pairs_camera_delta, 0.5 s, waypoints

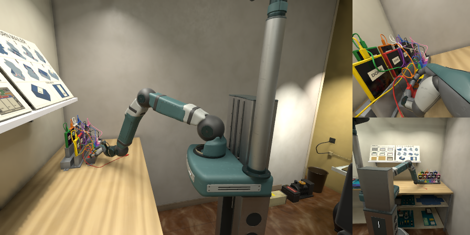R -531 231 1061, -89 44 -11, -25 -28 93, 3, tips 21 33 108, 20 58 108, 6 45 63. Base. Camera 501, 3 -98 -20

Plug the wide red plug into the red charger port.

position x=-2 y=-3 z=-2 rotation rx=-0.1 ry=-0.3 rz=+0.1 grip=+7 thumb thumb_x=+0 thumb_y=-4 thumb_z=+1 index index_x=-2 index_y=+4 index_z=+0 middle middle_x=+0 middle_y=+0 middle_z=+0 | base forward=+0 left=+0 turn_left=-0.1
